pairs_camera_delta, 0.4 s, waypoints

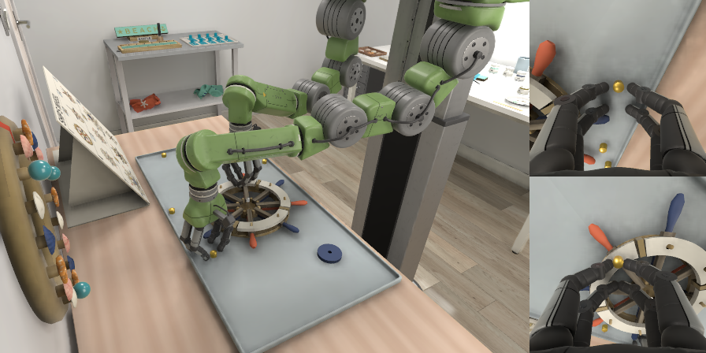R -68 8 1063, -3 85 53, 86 29 -41, 11, tips 18 -13 147, 18 15 146, -18 6 146, -18 -6 146. L -132 164 872, -2 84 54, -71 36 -60, 24, tips 19 20 146, 18 -20 147, -18 -21 146, -18 20 146. Base. Camera 630, 3 -84 -54

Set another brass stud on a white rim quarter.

R: position x=+0 y=-6 z=-4 rotation rx=+0.2 ry=+0.8 rz=+0.0 grip=+4 thumb thumb_x=+0 thumb_y=-3 thumb_z=+0 index index_x=+0 index_y=+3 index_z=+0 middle middle_x=+0 middle_y=+3 middle_z=+0 ring ring_x=+0 ring_y=-3 ring_z=+0 | L: position x=+0 y=+1 z=+0 rotation rx=-0.1 ry=-0.6 rz=-0.3 grip=-14 thumb thumb_x=+0 thumb_y=-7 thumb_z=+0 index index_x=+0 index_y=+8 index_z=+0 middle middle_x=+0 middle_y=+7 middle_z=+0 ring ring_x=+0 ring_y=-7 ring_z=+0 | base forward=+0 left=-1 turn_left=+0.0
